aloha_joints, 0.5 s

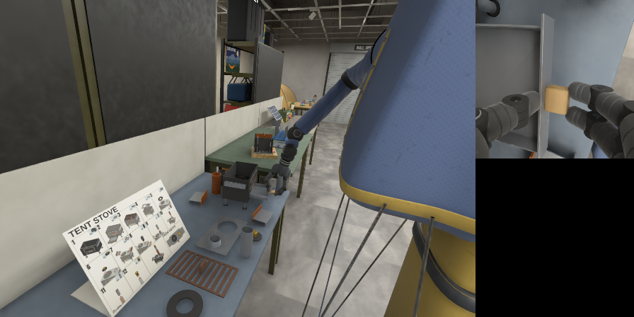R joints 70 80 -121 113 -27 -24 -80, 494 -538 91, 25 6 -97, -95 -16 -26, 27, tips 0 -26 176, 15 24 177, -15 24 178. Torso joints 896. Base. Camera 182 664 721, 39 -85 -34, -90 -43 5
[1.221, 1.392, -2.106, 1.977, -0.471, -0.417, -1.402, 0.18, 0.000, -0.026, 0.176, 0.015, 0.024, 0.177, -0.015, 0.024, 0.178, 0.896, 0.000, 0.000, 0.000]

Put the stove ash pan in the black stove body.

[1.234, 1.322, -2.093, 1.912, -0.466, -0.399, -1.367, 0.08, 0.000, -0.001, 0.165, 0.015, 0.004, 0.170, -0.015, 0.003, 0.170, 0.898, 0.000, 0.000, 0.000]
